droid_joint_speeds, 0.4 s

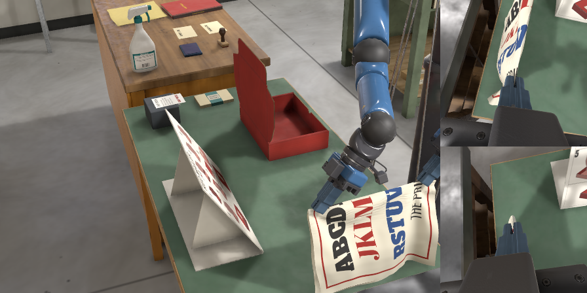R joints -35 44 49 -35 -72 67, 700 73 246, 58 -25 -77, -44 -90 -4, 2. L joints 11 -16 130 23 -79 -36, 453 204 246, 60 -27 -75, -45 -89 -4, 2. Torso joints 816. Base. Camera 1544 645 1094, -57 -60 -55, -70 72 -6

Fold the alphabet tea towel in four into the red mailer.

[0.23, -0.66, 0.65, 0.26, 0.26, -0.26, 1.00, -1.03, -0.22, -0.26, -0.92, 0.47, 0.97, 1.00, 0.001, 0.000, 0.000, 0.000]
